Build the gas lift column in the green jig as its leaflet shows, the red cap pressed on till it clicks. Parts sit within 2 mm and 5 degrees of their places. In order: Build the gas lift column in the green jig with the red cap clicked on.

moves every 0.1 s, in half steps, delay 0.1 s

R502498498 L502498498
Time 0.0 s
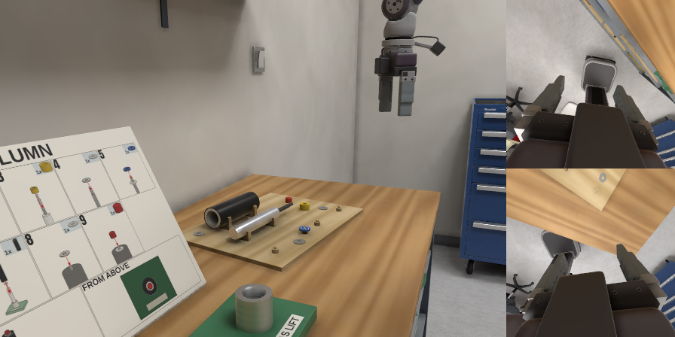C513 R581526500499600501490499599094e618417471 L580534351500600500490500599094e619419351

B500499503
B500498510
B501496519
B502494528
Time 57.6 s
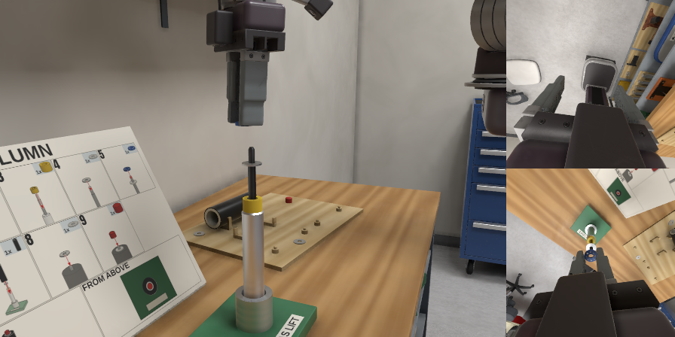C513 R496515381494600497458500591024e554423406 L644534315500600500410500544094e665419348

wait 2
R509508505
R515520506
R513526505
R508524501
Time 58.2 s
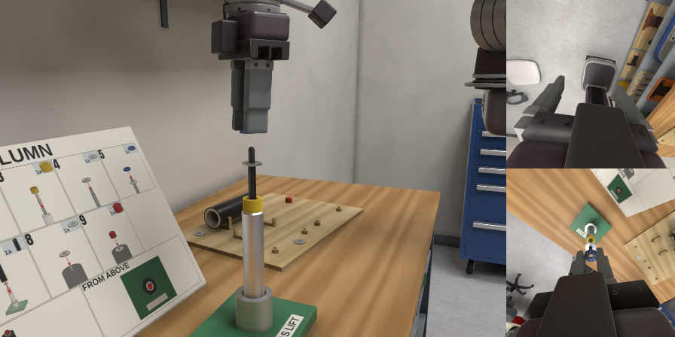C513 R497519382494600497458500591024e554423406 L644534315500600500410500544094e665419348

R504518502
R502514502
R502514502
R504516502
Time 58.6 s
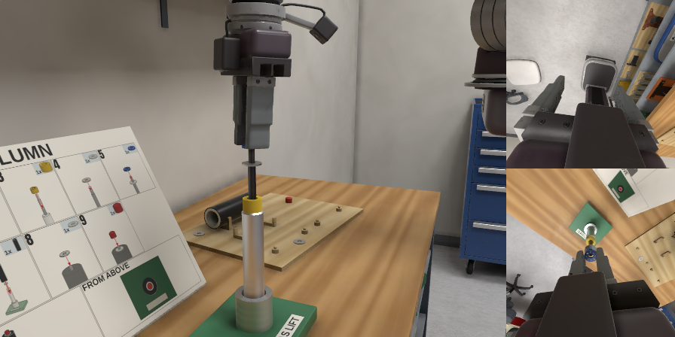C513 R498523382494600497458500591024e553424405 L644534315500600500410500544094e665419348

R504518502
R502518502
R502510502
hold
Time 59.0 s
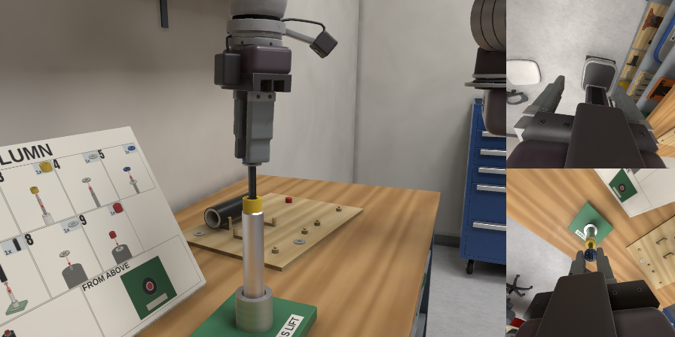C513 R498527382494600497458500591024e551426404 L644534315500600500410500544094e665419348

hold
R504496500500500500514
hold
hold
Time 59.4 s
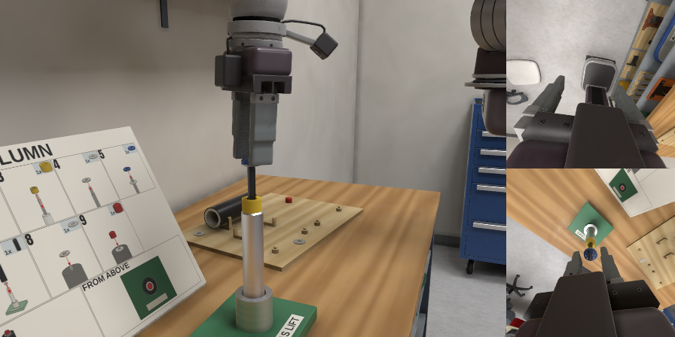C513 R498527382494600497458500591038e551427404 L644534315500600500410500544094e665419348

R502498502
hold
hold
hold
R502482502
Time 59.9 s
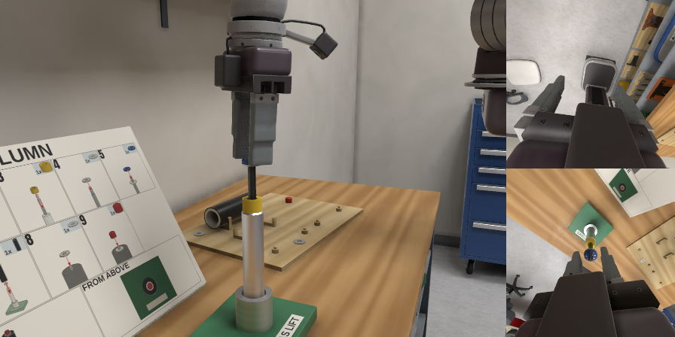C513 R498527382494600497458500591038e551427404 L644534315500600500410500544094e665419348

R504466504
R517464512498502504500
R531478525497504506500
R541512546497510506500
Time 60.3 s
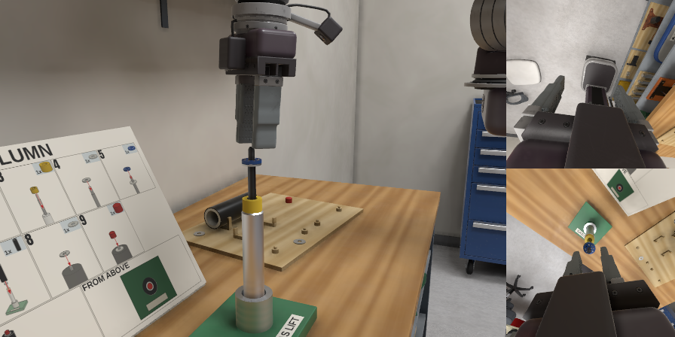C513 R500522384492600497459500591038e554423406 L644534315500600500410500544094e665419348

R547546565498514504500
R544564578500518502500
R539564582500522500500
R535564585502524498500
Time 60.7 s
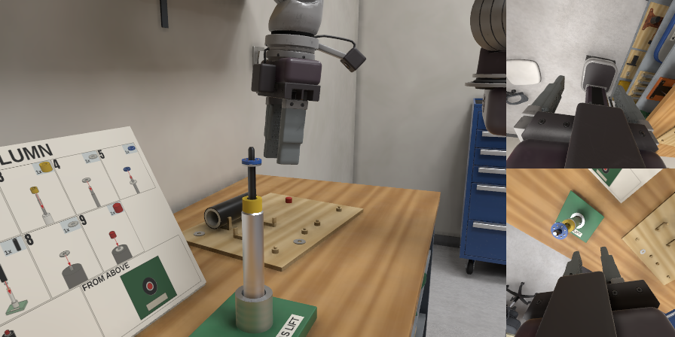C513 R508532397489599496469500595038e557421411 L644534315500600500410500544094e665419348

R531562587502526496500
R528562590501528494500
R526562592501530494500
R524562592502532496500
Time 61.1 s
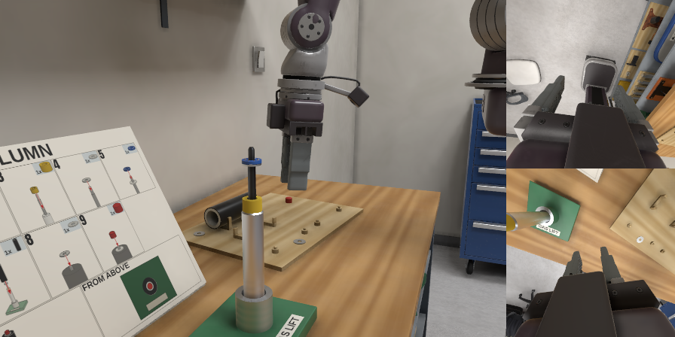C513 R514546416492600498488501599038e551426419 L644534315500600500410500544094e665419348

R522560590502532496500
R520560592502532496500
R516560593502534498500
R514560593502534500500
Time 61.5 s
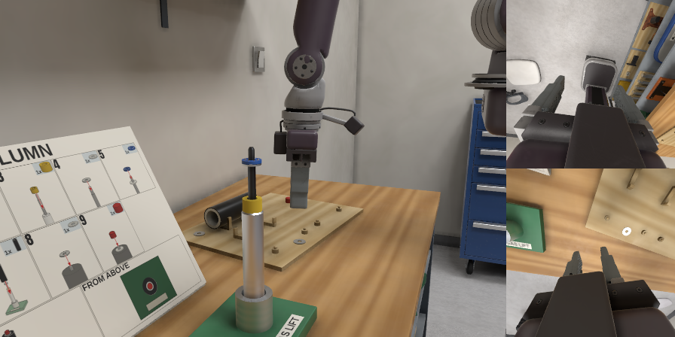C513 R518559435495600500512501599038e544435431 L644534315500600500410500544094e665419348

R514560593502534502500
R511554585502530504500
R508546576502526504500
R506534558502520504500
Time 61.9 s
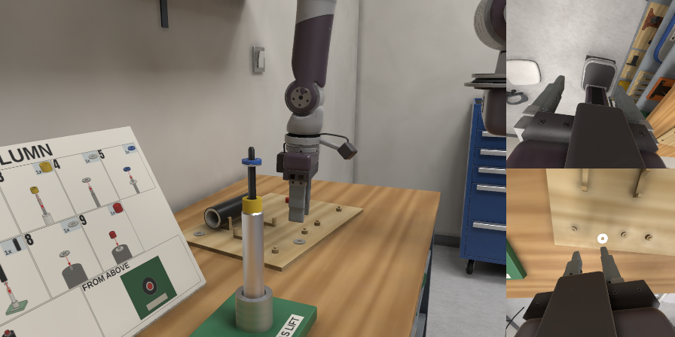C513 R520572454495600501535501594038e540446446 L644534316500600500410500544094e665419348

R506522538502512502500
R502508520
R501502508500502502500
R500498502
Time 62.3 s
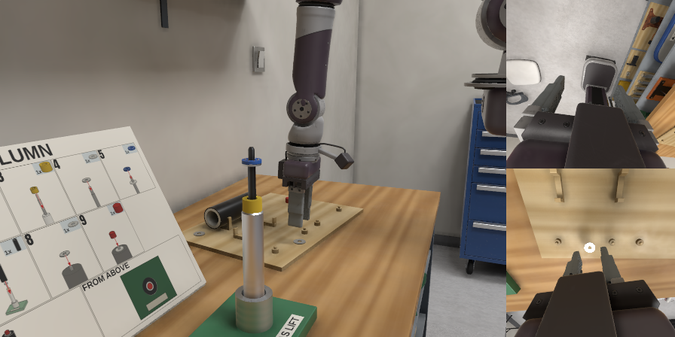C513 R521576461494600503542500591038e540452452 L644534316500600500410500544094e665419348

hold
R502498500500500500500
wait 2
R500498500
hold
R500498500
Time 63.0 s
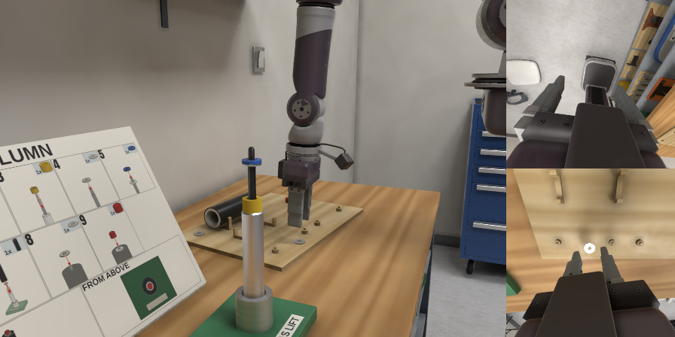C513 R521576461493600503542500591038e540452453 L644534316500600500410500544094e665419348

hold
hold
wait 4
R502512498
R502526496500500500497
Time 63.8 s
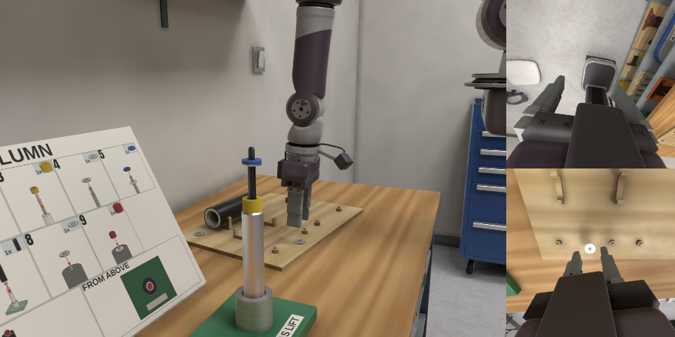C513 R521576461493600503542500591038e539452453 L644534316500600500410500544094e665419348

R502534496
R502536496e496536498 Le500500498
R502528498e502530498 Le500500496
R502516500
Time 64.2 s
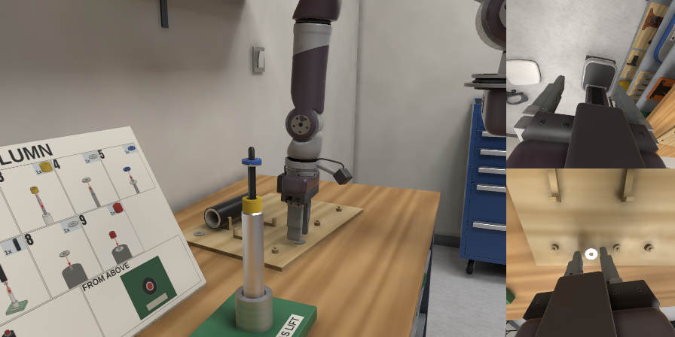C513 R521584460494600503542500591035e538458453 L644534316500600500410500544094e665419348

R502508500
R504504500500500500494
R502502500
hold
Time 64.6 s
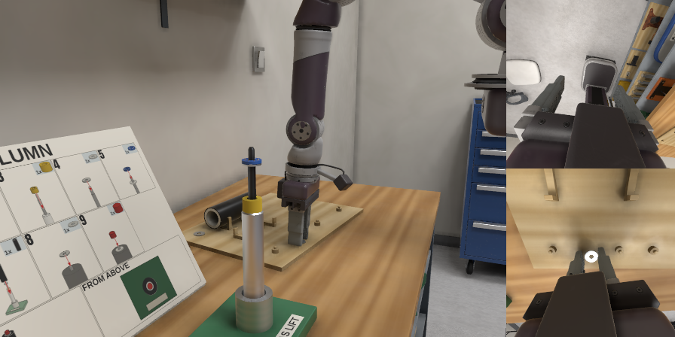C513 R521586460494600503542500591029e538461453 L644534316500600500410500544094e665419348

R502500500
R502500500500500500471
hold
hold
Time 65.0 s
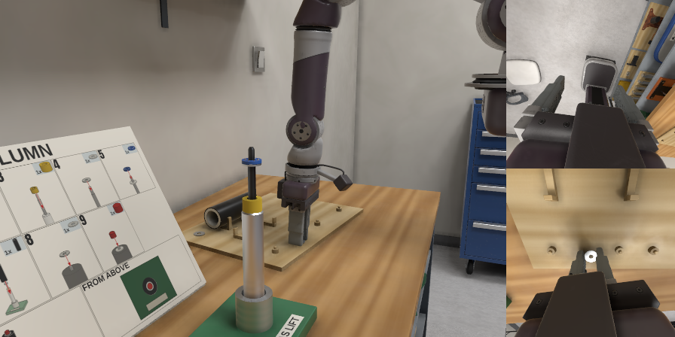C513 R521587460494600503542500591023e538461453 L644534316500600500410500544094e665419348

hold
R502482500
R502462498
R497436488500496500500
R493420475500490498500e505428475 Le500500502
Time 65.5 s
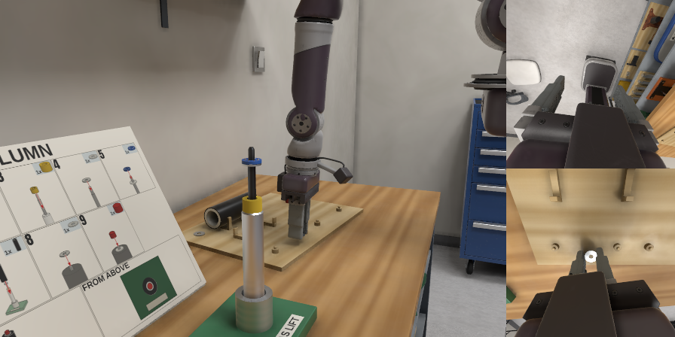C513 R521581459494600503542500591023e539458452 L644534316500600500410500544094e665419348

R487418451498482496500
R483424429497474494500
R478426420497470494500
R475424416498468496500
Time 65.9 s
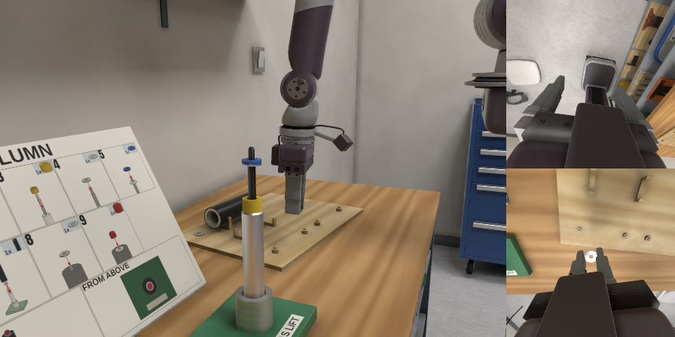C513 R517565448496600501528500596023e540443443 L644534316500600500410500544094e665419348

R475426416498468498500
R475424416500468498500
R475426414498470498500
R475428414498470500500
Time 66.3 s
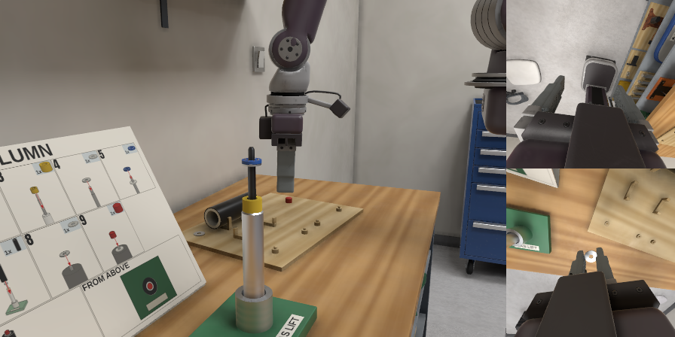C513 R511549430497600501505499600023e545432430 L644534315500600500410500544094e665419348

R473430414498470502500
R473430412498472502500
R472432410498472502500
R472434410498472502500
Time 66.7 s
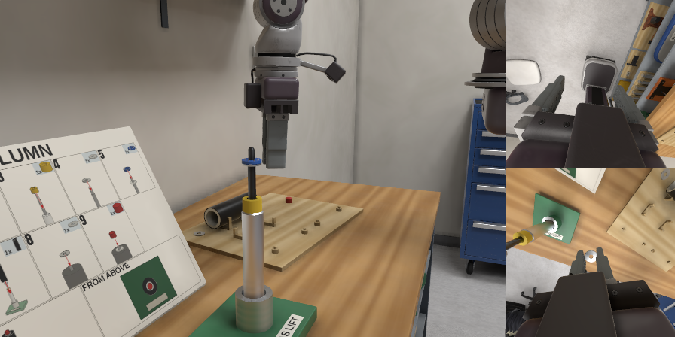C513 R505534411495600500484499599023e551424419 L644534315500600500410500544094e665419348

R472436408498474502500
R472438408498476502500
R475446414496478502500
R478454422496480502500
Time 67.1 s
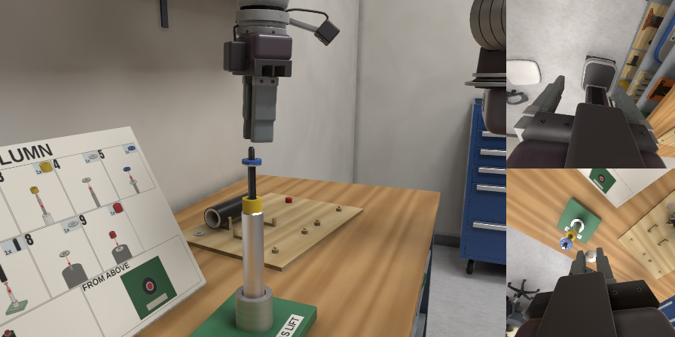C513 R499521392494600499467499594023e554422411 L644534315500600500410500544094e665419348

R484468441498486500500
R490478461500490500500
R496490482
hold
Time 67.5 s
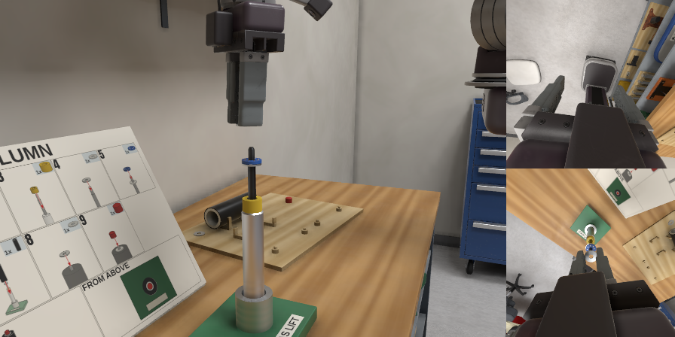C513 R496515381494600498458500591023e554423406 L644534315500600500410500544094e665419348

hold
hold
R502496500
hold
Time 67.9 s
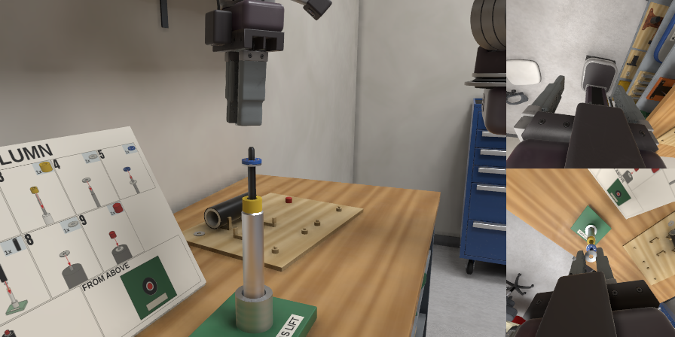C513 R496515381494600497457500590023e554423406 L644534316500600500410500544094e665419348

hold
hold
hold
hold
hold
hold
R504498502
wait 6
R509508505
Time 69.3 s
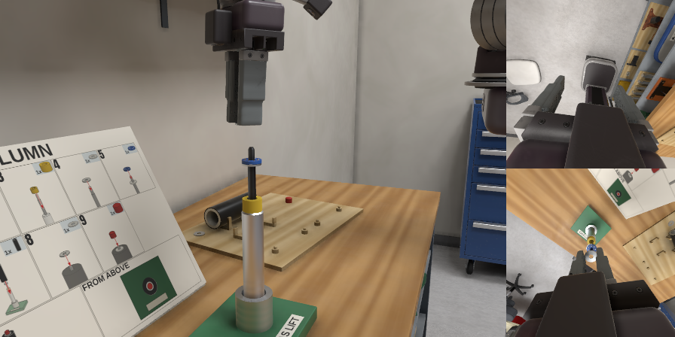C513 R496515381494600497457500591023e554423406 L644534315500600500410500544094e665419348

R513520507
R513524505
R508522503
R504520502
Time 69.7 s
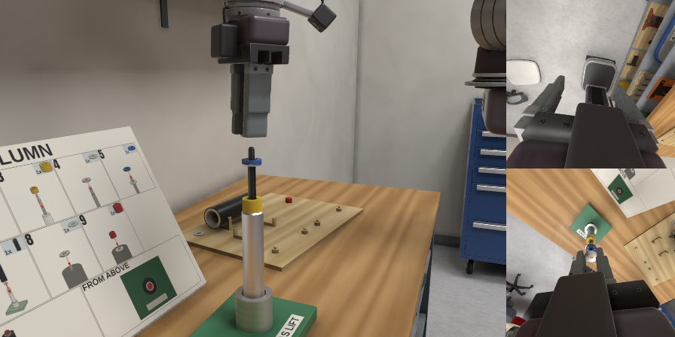C513 R497519381494600497458500591023e554424405 L644534315500600500410500544094e665419348

R502516502
R502512502
R504512502
R504514502
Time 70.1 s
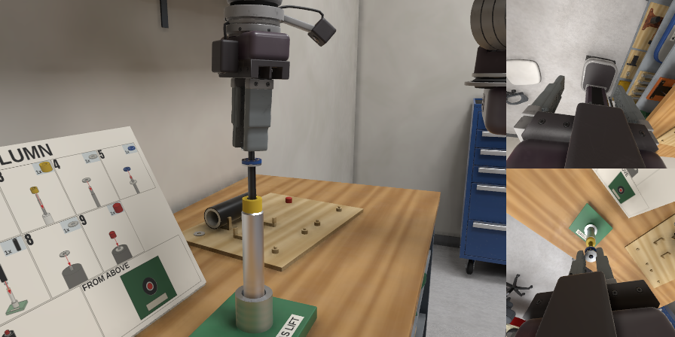C513 R497524382494600497457500591023e552425405 L644534315500600500410500544094e665419348

R504514502
R502508502
R502502500
hold
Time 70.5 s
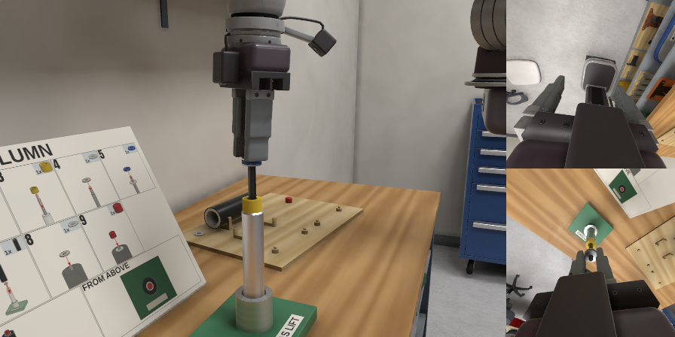C513 R497526382494600497457500591023e551427404 L644534315500600500410500544094e665419348

hold
R502498502500500500515
hold
hold
hold
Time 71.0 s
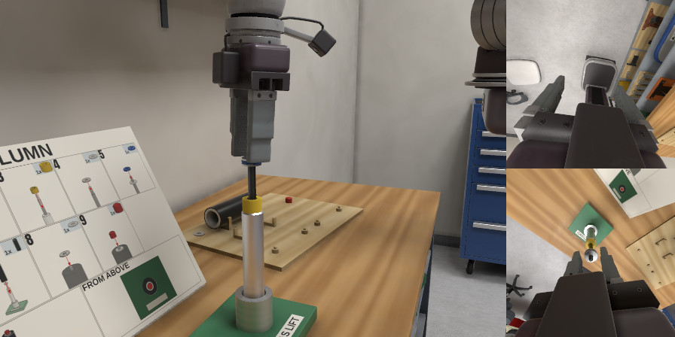C513 R497526382494600497458500591038e551427404 L644534315500600500410500544094e665419348

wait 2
R504480502
R502464504498500500504
R502462520490506499500
R500474542482512498509
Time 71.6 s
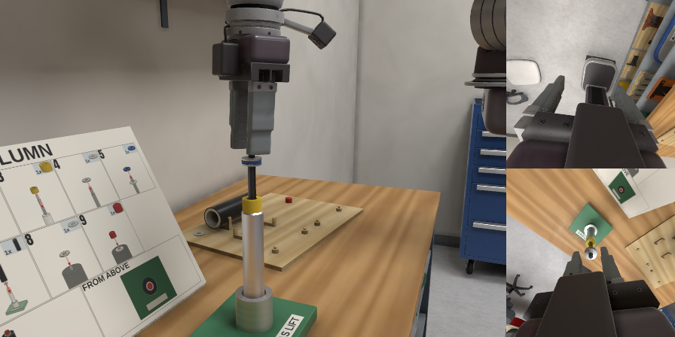C513 R497523382494600497457500590038e552425405 L644534315500600500410500544094e665419348

R498496561476518497500
R497514571473522495513
R495522571476528497500
R497526569477530496503
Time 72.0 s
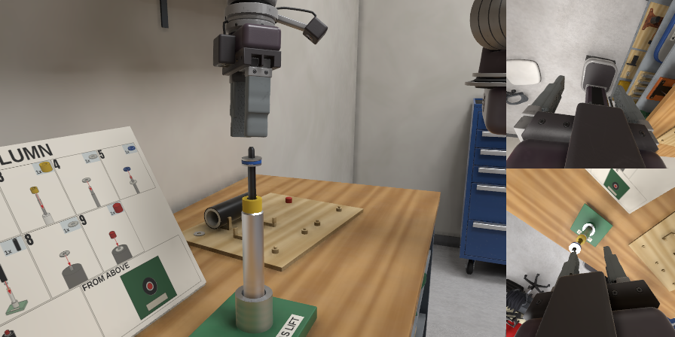C513 R496522393495598481469516594051e552422416 L644534316500600500410500544094e665419348

R497524567479532496500
R497524565481532494503
R497524563483534494500
R496524561485534494500
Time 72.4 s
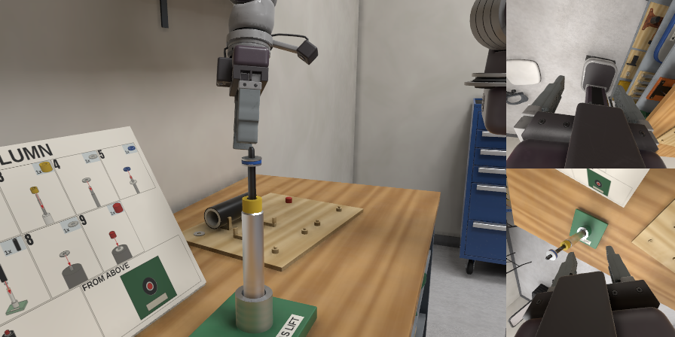C513 R495527407492594467492532594057e549425427 L644534315500600500410500544094e665419348

R496520559485536494500
R496522559487536493504
R496522555487534493500
R495522553487534491500
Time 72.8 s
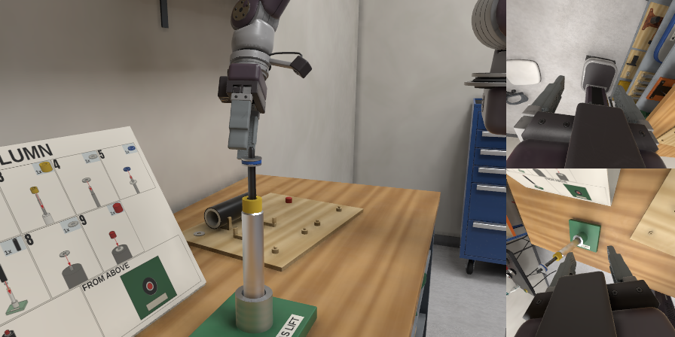C513 R494533420488590459518542589061e547429436 L644534316500600500410500544094e665419348

R495522553489536491500
R495522553491536491500
R495522553489536491500
R495522551489536491503
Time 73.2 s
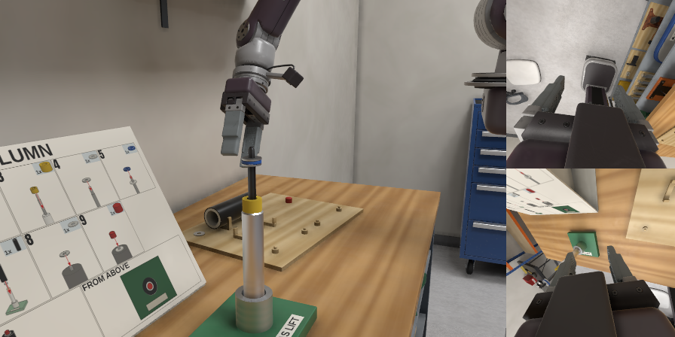C513 R492538432482588455543548577061e545434445 L644534316500600500410500544094e665419348

R495520551489536489500
R495520551491534489500
R495522549491534489500
R495522547491534489500
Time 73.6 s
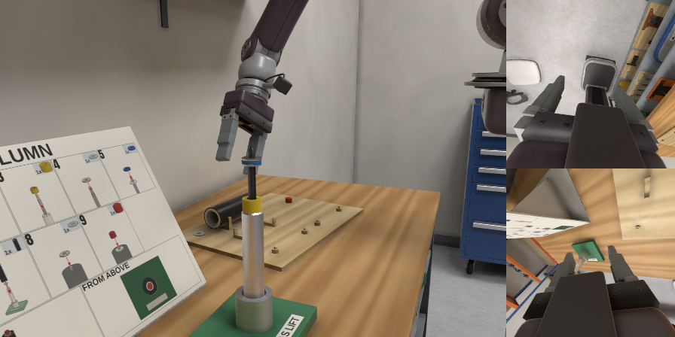C513 R491543443477585453564549558064e543440453 L644534316500600500410500544094e665419348

R495522549489536489500
R495520547489536489503
R495520547491534487500
R497522547491534487500
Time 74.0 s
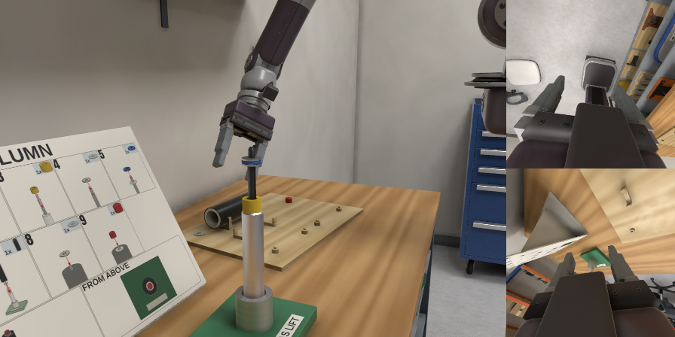C513 R489548453472583452581547535067e543446460 L644534316500600500410500544094e665419348

R497522547489534487500
R495520545489534487500
R495522545491534487500
R497522545491534487500
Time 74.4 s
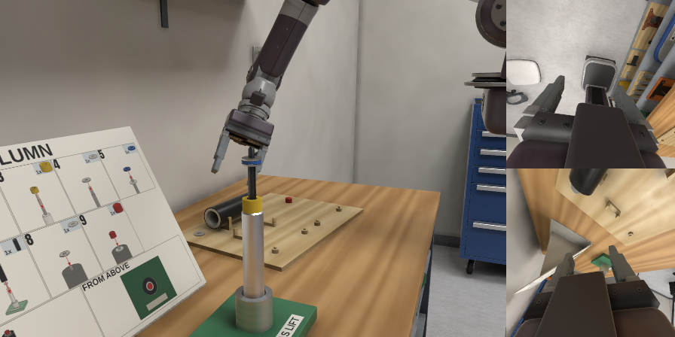C513 R488553463469582452591540510067e543452467 L644534316500600500410500544094e665419348

R496522543491534487500
R495520545489534487500
R497520545489534487500
R497520545489534487500
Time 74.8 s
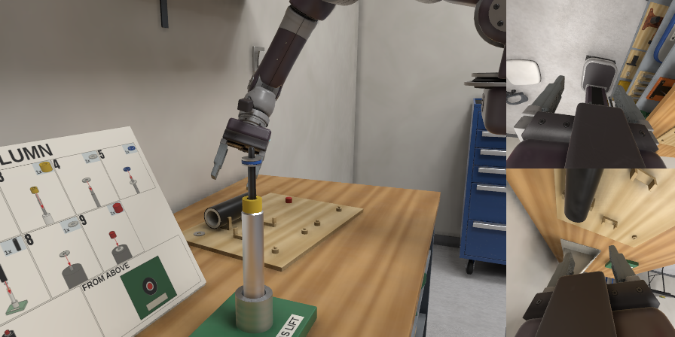C513 R487558473466582454594530483067e543459472 L644534316500600500410500544094e665419348

R496522543491534487500
R496522541491534487500
R496520537491530487500
R497516532491526489500
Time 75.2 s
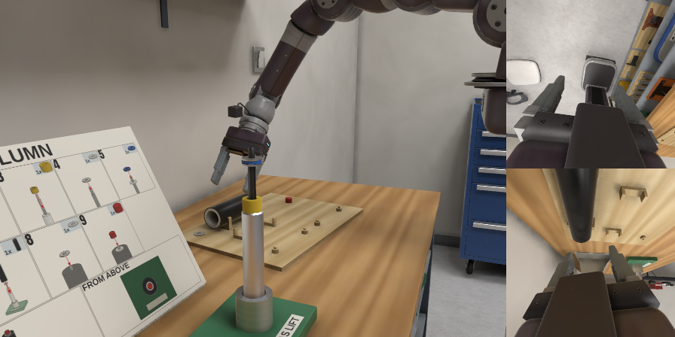C513 R486563482463581455589517458067e544467477 L644534316500600500410500544094e665419348

R499512524493520493500
R500506516496514496500
R501502508
R500498502500502500500
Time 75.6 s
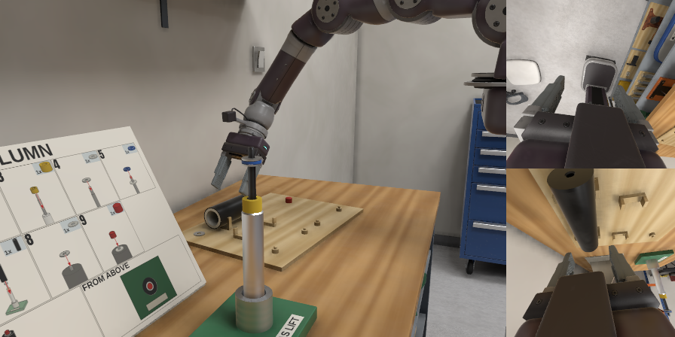C513 R485566488461581456582509444067e545472479 L644534316500600500410500544094e665419348

R502498500
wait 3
R500498498
hold
hold
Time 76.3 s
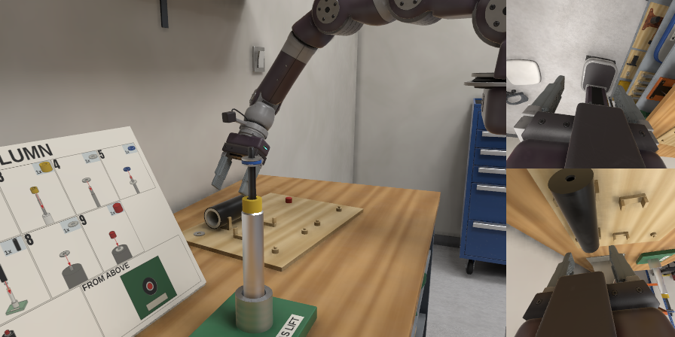C513 R485566488461581457582509443067e545472480 L644534316500600500410500544094e665419348

R502496498
hold
hold
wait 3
R502510504
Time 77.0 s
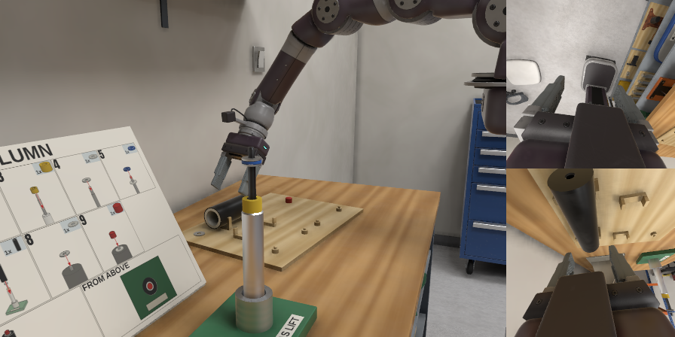C513 R485566488461581457582509443067e545472479 L644534316500600500410500544094e665419348

R501522508500502500500
R501536510
R499546510
R499548506502500500500
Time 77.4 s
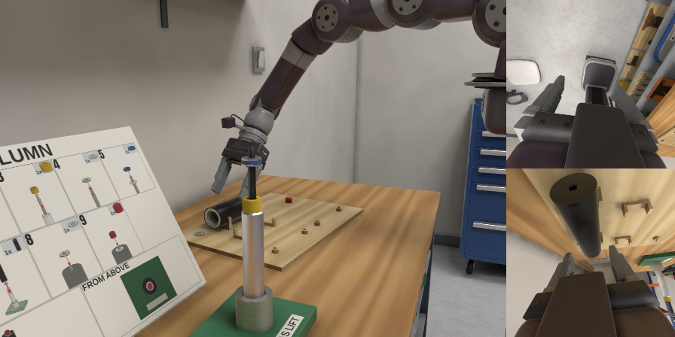C513 R484571489461581457581508443067e545477480 L644534316500600500410500544094e665419348

R500542502
R500530500
R500520500
R500510500
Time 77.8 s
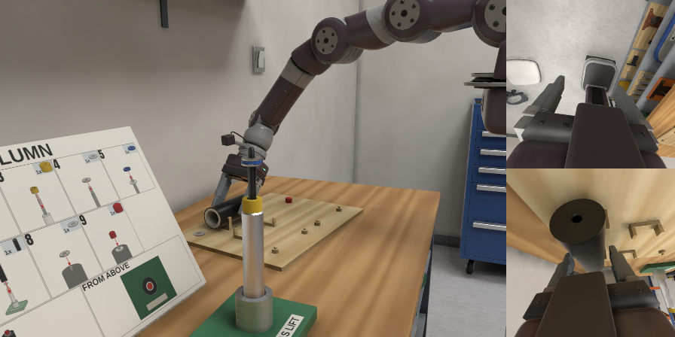C513 R484580490461582457582508443067e545487480 L644534316500600500410500544094e665419348

R500504500
R502500500
hold
hold
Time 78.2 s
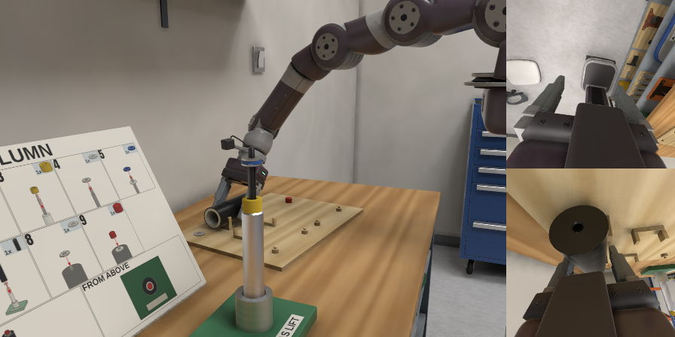C513 R484582491461582457581509443067e545489480 L644534316500600500410500544094e665419348

R502498500500500500460
R502498500500500500460
R502498500500500500460
R502498500500500500490
R502498500500500500490
R502498500500500500490
